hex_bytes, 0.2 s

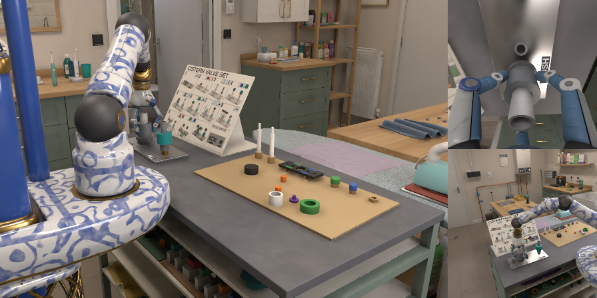R -296 436 1540, 0 100 1, -100 0 -5, 51, tips 0 -35 146, 29 17 147, -29 16 147. Base. Camera 503, 0 32 95, 100 0 0

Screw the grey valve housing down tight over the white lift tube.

8017FF805800802813BBC8008777E27AE7D07CA8617CC7CF800800800
